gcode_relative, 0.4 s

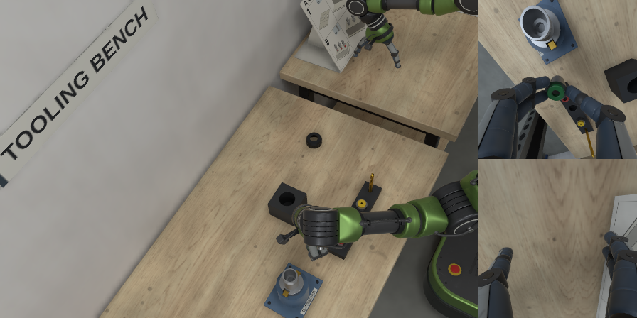R 660 -181 66, 0 0 -100, 100 0 0, 126, tips 0 -75 146, 12 74 147, -12 74 147. L 504 572 174, -4 2 -100, 82 -57 -5, 22, tips 0 20 145, 12 -19 146, -12 -20 146. Base. Camera 232 1002 1373, 40 -39 -83, -83 -53 -15

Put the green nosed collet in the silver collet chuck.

T2 G91 G1 X11.1 Y58.7 Z12.7 A0.0 B0.0 C0.0 S7.4
